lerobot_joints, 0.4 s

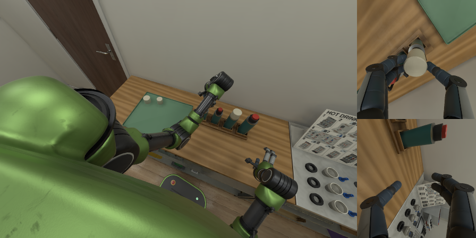R joints 6 -20 143 0 -100 0, 462 -257 192, 89 -8 -46, 46 -5 89, 62, tips 0 -40 146, 12 39 147, -12 39 147. L joints -15 31 93 -36 -104 -128, 636 133 205, -1 -3 -100, 61 79 -3, 36, tips 0 26 144, 12 -27 146, -12 -26 147. Torso joints 628. Base. Head 31 58. Camera 93 35 820, 46 27 -85, 51 -86 0
{"right_j1.pos": 5.6, "right_j2.pos": -20.2, "right_j3.pos": 142.7, "right_j4.pos": 0.2, "right_j5.pos": -99.7, "right_j6.pos": -0.1, "right_grip.pos": 49, "right_thumb_x.pos": 0.0, "right_thumb_y.pos": -40.3, "right_thumb_z.pos": 145.5, "right_index_x.pos": 11.5, "right_index_y.pos": 38.9, "right_index_z.pos": 146.7, "right_middle_x.pos": -11.5, "right_middle_y.pos": 38.6, "right_middle_z.pos": 146.6, "left_j1.pos": -15.0, "left_j2.pos": 31.2, "left_j3.pos": 93.3, "left_j4.pos": -35.8, "left_j5.pos": -103.9, "left_j6.pos": -127.9, "left_grip.pos": 28, "left_thumb_x.pos": 0.0, "left_thumb_y.pos": 26.1, "left_thumb_z.pos": 144.3, "left_index_x.pos": 11.5, "left_index_y.pos": -26.8, "left_index_z.pos": 146.4, "left_middle_x.pos": -11.5, "left_middle_y.pos": -26.4, "left_middle_z.pos": 146.5, "t1.pos": 628.2, "forward.pos": 0.0, "left.pos": 0.0, "turn_left.pos": 0.0, "pan.pos": 30.5, "tilt.pos": 57.6}

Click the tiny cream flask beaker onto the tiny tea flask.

{"right_j1.pos": 5.6, "right_j2.pos": -20.2, "right_j3.pos": 142.7, "right_j4.pos": 0.2, "right_j5.pos": -99.7, "right_j6.pos": -0.1, "right_grip.pos": 50, "right_thumb_x.pos": 0.0, "right_thumb_y.pos": -39.9, "right_thumb_z.pos": 146.0, "right_index_x.pos": 11.5, "right_index_y.pos": 39.9, "right_index_z.pos": 146.7, "right_middle_x.pos": -11.5, "right_middle_y.pos": 39.0, "right_middle_z.pos": 146.6, "left_j1.pos": -14.9, "left_j2.pos": 29.3, "left_j3.pos": 91.5, "left_j4.pos": -35.2, "left_j5.pos": -100.8, "left_j6.pos": -125.7, "left_grip.pos": 16, "left_thumb_x.pos": 0.0, "left_thumb_y.pos": -1.0, "left_thumb_z.pos": 134.2, "left_index_x.pos": 11.5, "left_index_y.pos": -2.8, "left_index_z.pos": 138.4, "left_middle_x.pos": -11.5, "left_middle_y.pos": -3.4, "left_middle_z.pos": 138.6, "t1.pos": 628.3, "forward.pos": 0.0, "left.pos": 0.0, "turn_left.pos": 0.0, "pan.pos": 30.4, "tilt.pos": 57.6}
